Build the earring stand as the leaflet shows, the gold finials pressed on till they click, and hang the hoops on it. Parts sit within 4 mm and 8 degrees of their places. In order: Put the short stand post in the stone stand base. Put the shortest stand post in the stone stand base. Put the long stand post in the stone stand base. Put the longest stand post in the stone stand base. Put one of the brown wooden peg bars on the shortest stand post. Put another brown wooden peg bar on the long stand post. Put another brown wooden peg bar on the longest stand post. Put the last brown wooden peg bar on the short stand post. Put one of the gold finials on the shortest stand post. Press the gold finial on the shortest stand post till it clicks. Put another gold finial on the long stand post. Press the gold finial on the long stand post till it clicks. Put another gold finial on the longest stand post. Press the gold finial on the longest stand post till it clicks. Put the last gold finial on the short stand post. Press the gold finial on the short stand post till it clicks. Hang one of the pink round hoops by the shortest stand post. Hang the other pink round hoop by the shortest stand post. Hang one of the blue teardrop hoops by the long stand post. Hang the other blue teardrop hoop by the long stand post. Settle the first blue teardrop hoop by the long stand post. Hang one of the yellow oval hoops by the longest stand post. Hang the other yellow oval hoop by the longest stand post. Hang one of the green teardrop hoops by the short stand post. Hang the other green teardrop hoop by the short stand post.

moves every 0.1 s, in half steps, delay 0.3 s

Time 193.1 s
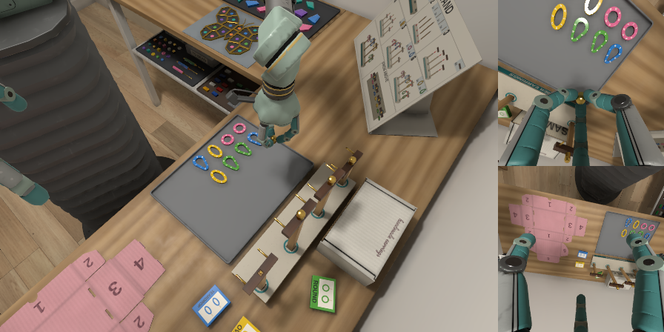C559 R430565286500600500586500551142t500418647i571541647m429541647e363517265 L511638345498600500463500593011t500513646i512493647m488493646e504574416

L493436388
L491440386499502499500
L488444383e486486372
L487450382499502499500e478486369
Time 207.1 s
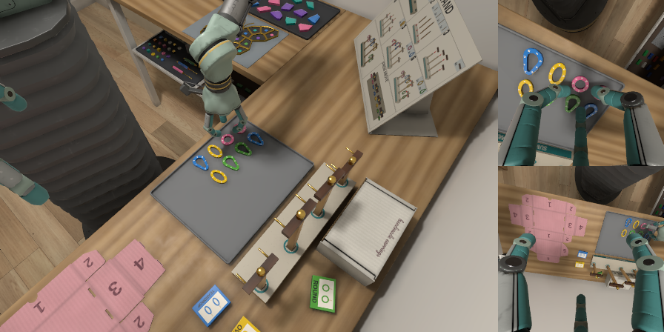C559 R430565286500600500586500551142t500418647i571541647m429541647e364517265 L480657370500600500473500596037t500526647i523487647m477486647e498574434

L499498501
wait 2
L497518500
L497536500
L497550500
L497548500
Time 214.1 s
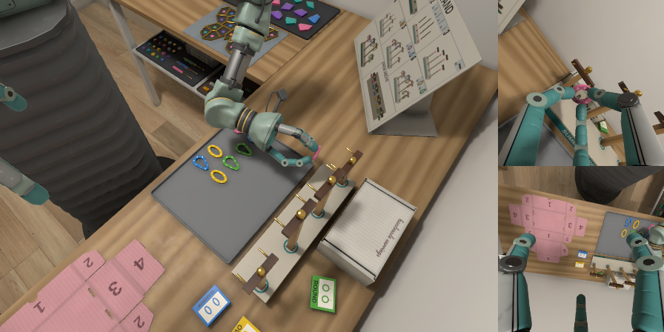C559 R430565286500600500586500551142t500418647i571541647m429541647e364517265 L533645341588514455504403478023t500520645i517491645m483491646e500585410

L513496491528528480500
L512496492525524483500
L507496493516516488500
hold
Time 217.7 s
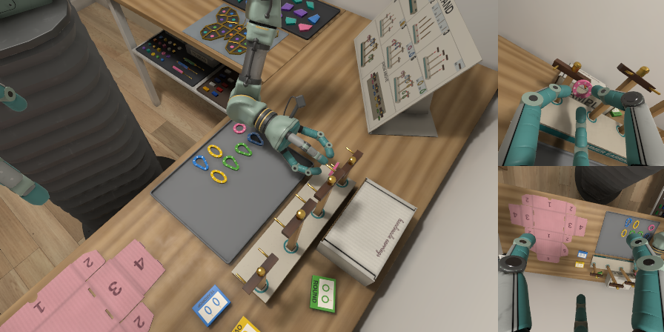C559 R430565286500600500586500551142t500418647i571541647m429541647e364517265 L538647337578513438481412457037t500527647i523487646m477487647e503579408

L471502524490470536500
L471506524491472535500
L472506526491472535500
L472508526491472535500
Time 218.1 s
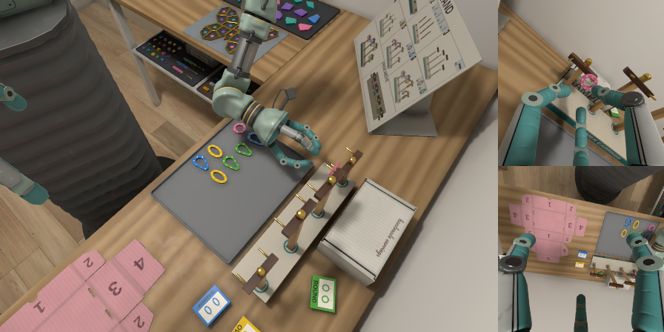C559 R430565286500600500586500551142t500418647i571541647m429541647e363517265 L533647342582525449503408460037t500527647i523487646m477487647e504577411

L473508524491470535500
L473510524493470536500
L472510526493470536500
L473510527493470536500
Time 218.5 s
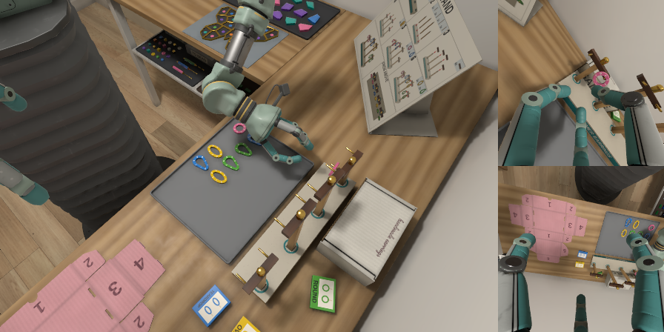C559 R430565286500600500586500551142t500418647i571541647m429541647e364517265 L529649347583540461528410467037t500527647i523487646m477487647e504576413

L470510527493470536500
L470510527493472536500
L470508527491472538500
L469508528494472538500
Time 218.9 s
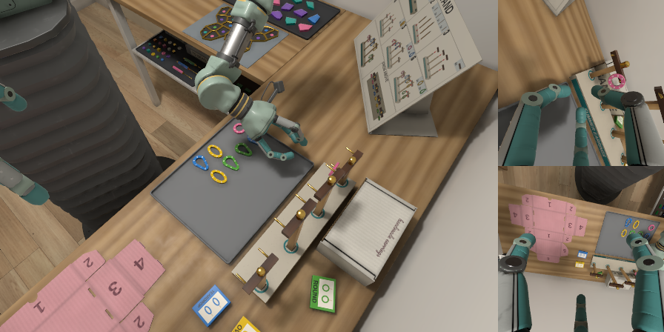C559 R430565286500600500586500551142t500418647i571541647m429541647e364517265 L524652351578556473551417478037t500527647i523487646m477487647e504575415

L467508530494470538500
L465508529494470538500
L466504531494470538500
L463504531494472538500
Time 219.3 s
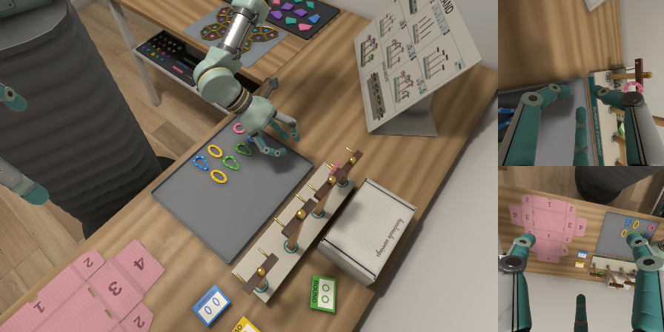C559 R430565286500600500586500551142t500418647i571541647m429541647e364517265 L520655356568571483571430491037t500527647i523487646m477487647e504572418

L462502532495472537500
L457502533495472537500
L454500536495470537500
L453498537495470537500
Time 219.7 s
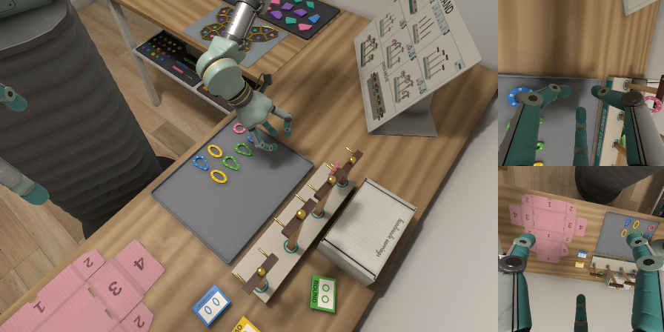C559 R430565286500600500586500551142t500418647i571541647m429541647e364517265 L514657361553584491585447506037t500527647i523487646m477487647e505568421

L449494539495470537500
L444492540495472537500
L440490541497472538500
L439490542497472538500
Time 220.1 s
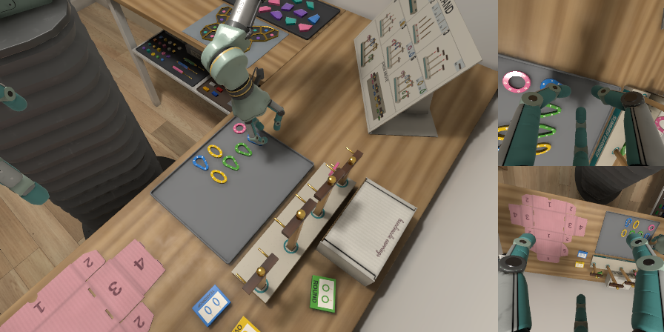C559 R430565286500600500586500551142t500418647i571541647m429541647e364517265 L507658367535593496591466522037t500527647i523487646m477487647e505564425

L439492540498472534500
L442498537500474530500
L452502527500482521500
L471502518499490514500
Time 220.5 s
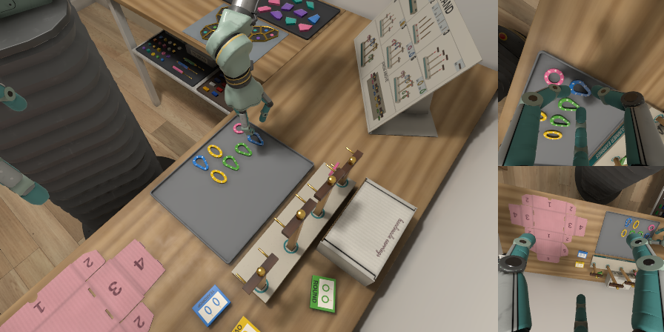C559 R430565286500600500586500551142t500418647i571541647m429541647e364517265 L497657374515599499592487538037t500527647i523487646m477487647e504559431

L485500508500496506500
hold
hold
hold
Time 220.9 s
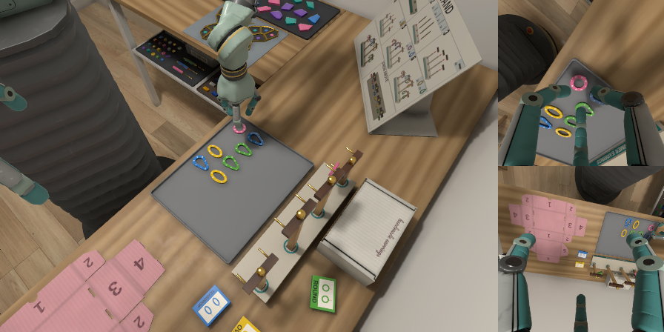C559 R430565286500600500586500551142t500418647i571541647m429541647e363517265 L489657379501600500588499548037t500527647i523487646m477487647e503556434

L497516500
L497536500
L497550500
L497550500
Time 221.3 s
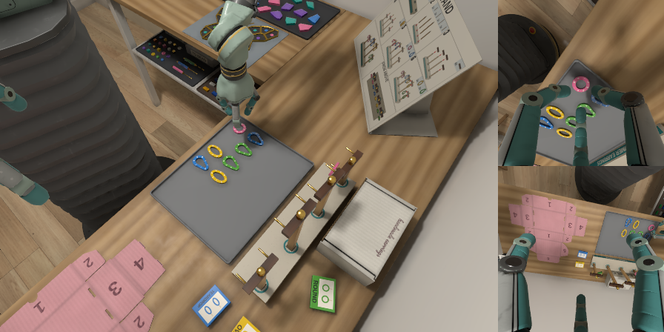C559 R430565286500600500586500551142t500418647i571541647m429541647e363517265 L489657380500600500587500549037t500527647i523487646m477487647e503556435

L497540500e505522476
L497530500
L497516500
hold
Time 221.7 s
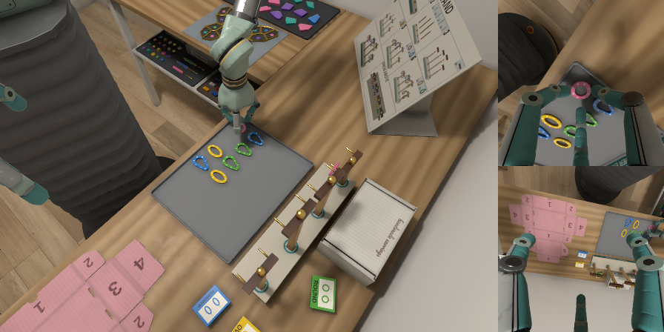C559 R430565286500600500586500551142t500418647i571541647m429541647e363517265 L489665380500600500587500549037t500527647i523487646m477487647e503560432

hold
hold
Lt500496500i497502500m504502500
Lt500495500i496502500
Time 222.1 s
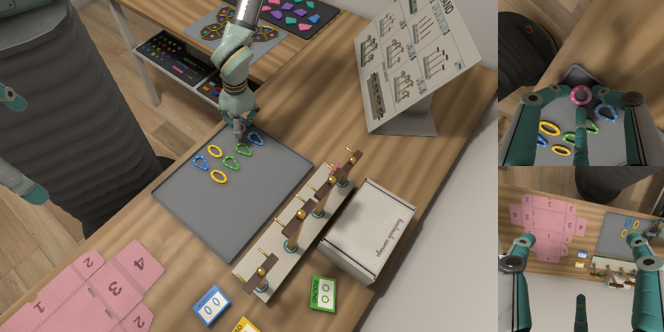C559 R430565286500600500586500551142t500418647i571541647m429541647e363517265 L489668379500600500587500549037t500527647i523487646m477487647e504562429

Lt500495500i496502500m504503500
Lt500495500i496502500m504503500
Lt500499499i498501499m502501499
Lt500496498i495504497m506503497
Lt500494498i493505497m508504497
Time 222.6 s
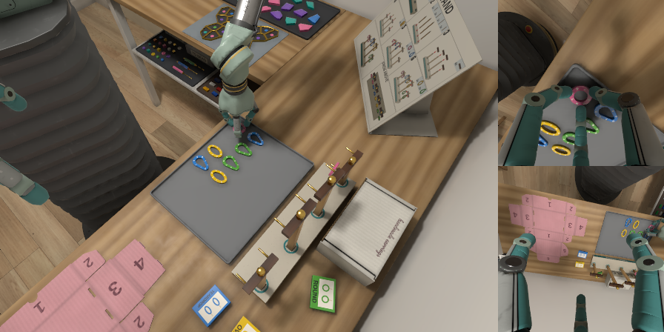C559 R430565286500600500586500551142t500418647i571541647m429541647e363517265 L489668380500600500587500549030t500522647i520488647m480488647e504562429

hold
hold
hold
hold
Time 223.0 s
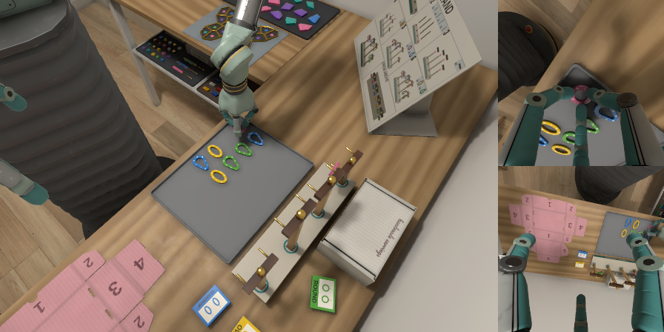C559 R430565286500600500586500551142t500418647i571541647m429541647e364517265 L488668379500600500587500549023t500519645i518490646m483490646e504562430

L499488501
L501478501500502500500
L510466496500506494500
L520460490499512487500
L541460479500520479500
L561464469500526473500
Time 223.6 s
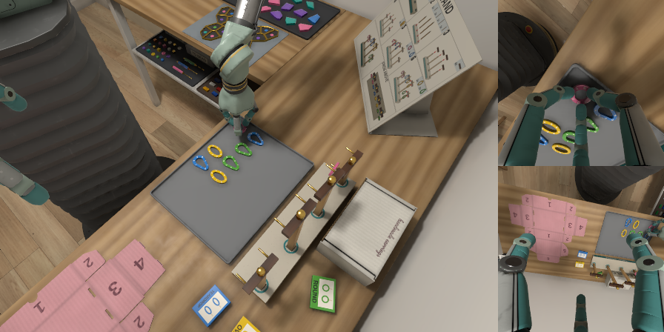C559 R430565286500600500586500551142t500418647i571541647m429541647e364517265 L489667380500600500587500549023t500519646i518490646m483490646e504561430

L578470461502530466500
L587476459502530463500
L590478459503530462500
L584480461505530461500
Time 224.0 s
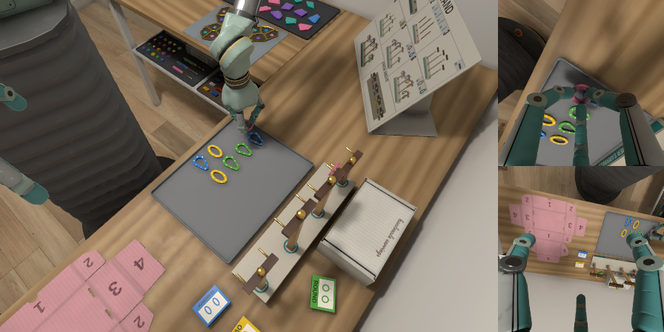C559 R430565286500600500586500551142t500418647i571541647m429541647e363517265 L495661377510600499591492540023t500519646i518490646m483490646e504559431

L577480465505528461500
L568480468505528461500
L561480472506526462500
L555480474508528461500
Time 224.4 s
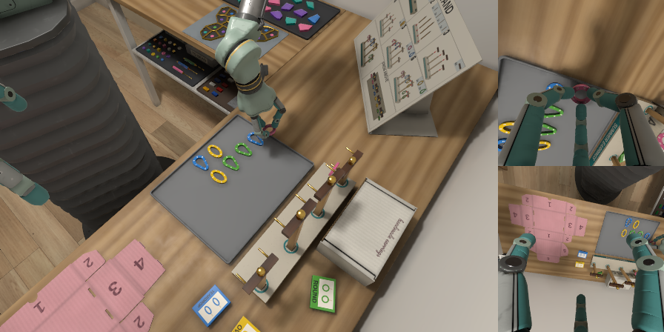C559 R430565286500600500586500551142t500418647i571541647m429541647e364517265 L510658369530595497593472524023t500519646i518490646m483491646e505560427

L549482477508528461500
L543482479508528461500
L538482482508528461500
L535482485508528461500
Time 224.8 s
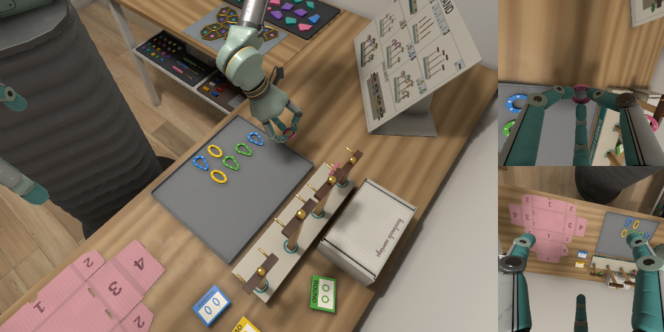C559 R430565286500600500586500551142t500418647i571541647m429541647e363517265 L522655364549587493587452508023t500519646i518490646m483491646e505563424

L530482486508528461500
L528482486508528461500
L523482487508528461500
L522484488510528461500
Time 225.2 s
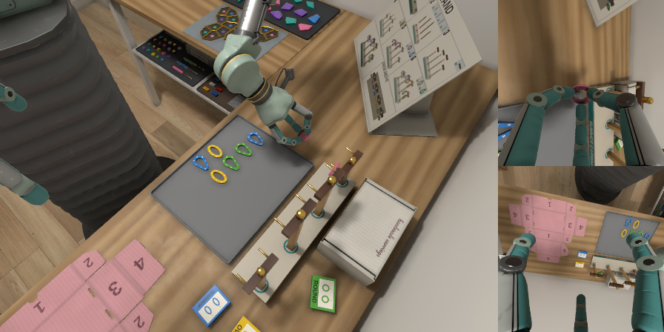C559 R430565286500600500586500551142t500418647i571541647m429541647e363517265 L530652360566574487574433492023t500519646i518490646m483491646e505566422

L520484490510528461500e499514487
L517484489510528461500
L516484491509530462500
L516486491509530462500
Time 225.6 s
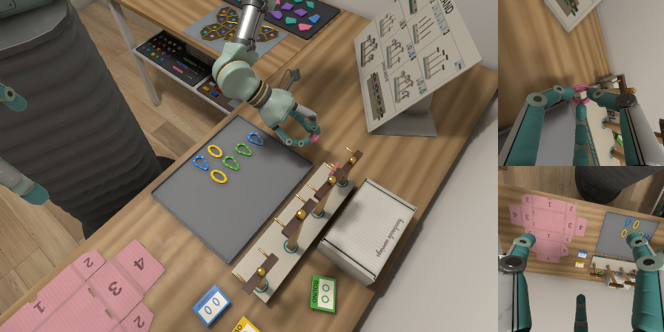C559 R430565286500600500586500551142t500418647i571541647m429541647e363517265 L535649358578559478555419479023t500519646i518490646m483491646e504568422

L516488491509532462500
L516490491509532462500
L516490488509532462500
L518492487509532465500
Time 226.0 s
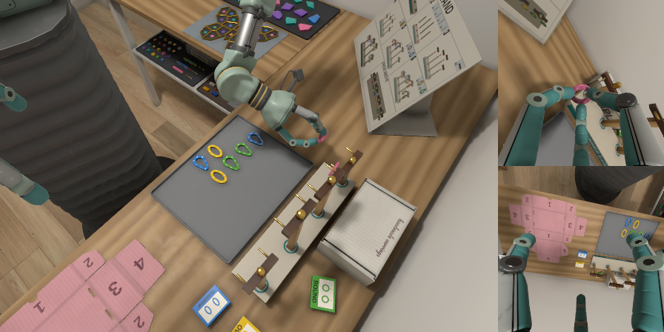C559 R430565286500600500586500551142t500418647i571541647m429541647e364517265 L539647355584542467532411467023t500519646i518490646m483491646e504570421

L519494485509534465500
L522496485507534466500
L522498485507532469500
L519498485507528475500
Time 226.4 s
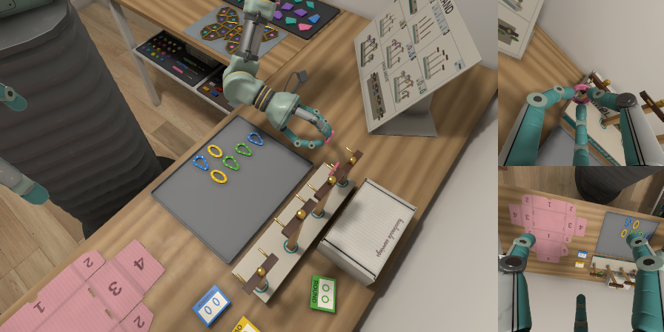C559 R430565286500600500586500551142t500418647i571541647m429541647e363517265 L542645353585526453505409459023t500519646i518490646m483491646e503573420

L512498489504518483500
hold
hold
hold
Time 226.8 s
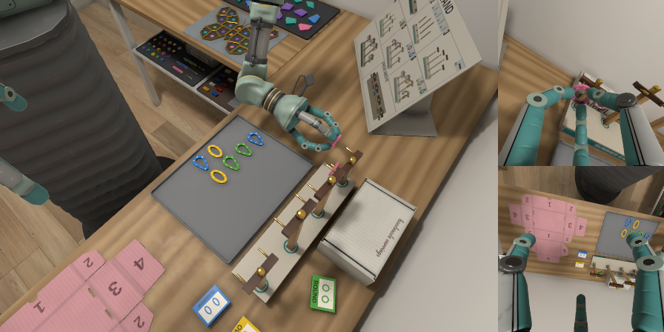C559 R430565286500600500586500551142t500418647i571541647m429541647e363517265 L546645350578513439481412457023t500519646i518490646m483491646e503575419

hold
L506498497500502500500
L515500492
L523500484
L525502480501502501500
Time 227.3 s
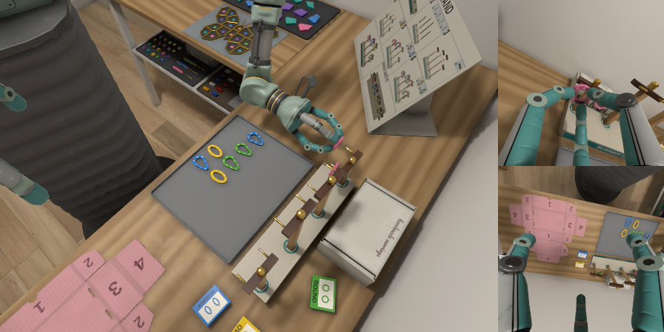C559 R430565286500600500586500551142t500418647i571541647m429541647e363517265 L546645349576511436476413457023t500519646i518490646m483490646e503575418

L522504480
L518506484
L509506492
L503506497
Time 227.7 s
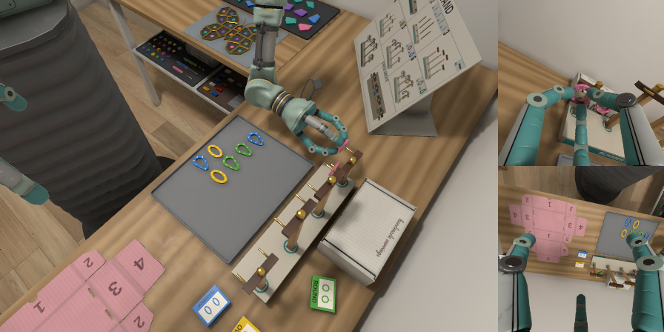C559 R430565286500600500586500551142t500418647i571541647m429541647e363517265 L550646347575511435476413457023t500519646i518490646m483490646e503576417

L497504500
hold
hold
hold
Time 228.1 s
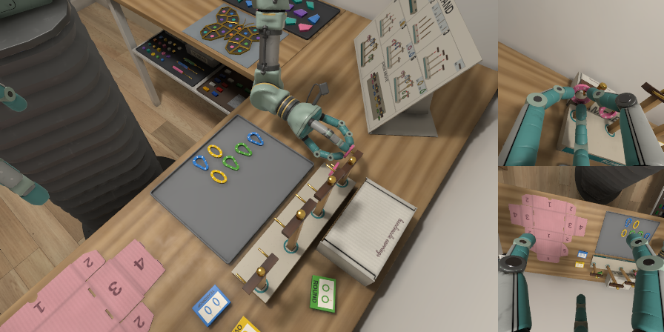C559 R430565286500600500586500551142t500418647i571541647m429541647e363517265 L552647345575512435476413457023t500519646i518490646m483490646e503577414

hold
hold
Lt500504500i502499500m498499500
Lt500503500
Lt500503500
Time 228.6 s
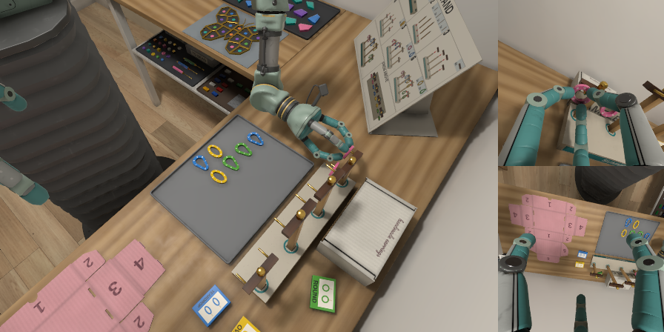C559 R430565286500600500586500551142t500418647i571541647m429541647e363517265 L552648345575512435476413457023t500519646i518490646m483491646e503577414

Lt500503500i502499500m498499500
Lt500502500
Li500499500m499499500
Lt500500501i500499501
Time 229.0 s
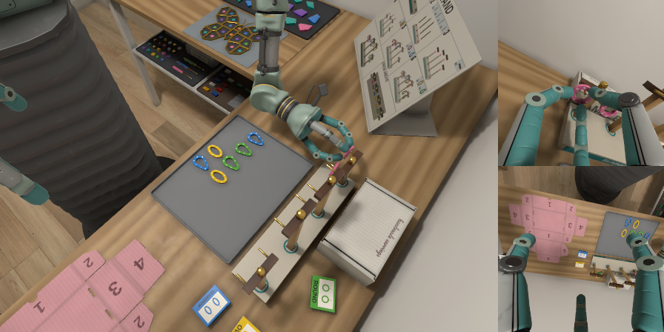C559 R430565286500600500586500551142t500418647i571541647m429541647e363517265 L552648345575512435476413457027t500522646i519489646m481490646e503577414

hold
hold
hold
hold
